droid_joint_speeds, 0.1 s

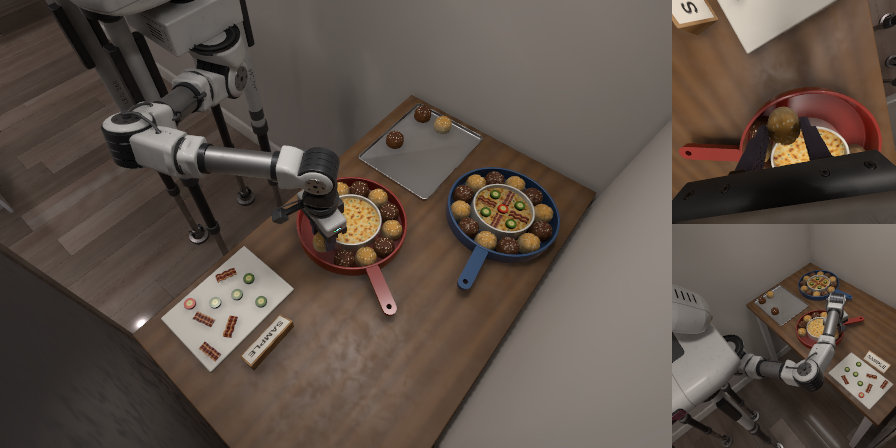R joints 69 106 -86 101 -74 90 136, 717 -145 86, 1 0 -100, -97 24 -1, 43. Torso joints 574. Camera 1032 -456 830, -36 40 -84, 75 66 0

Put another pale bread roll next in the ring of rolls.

[0.00, -0.07, -0.10, 0.04, -0.09, -0.09, 0.01, 0.61, -0.001]
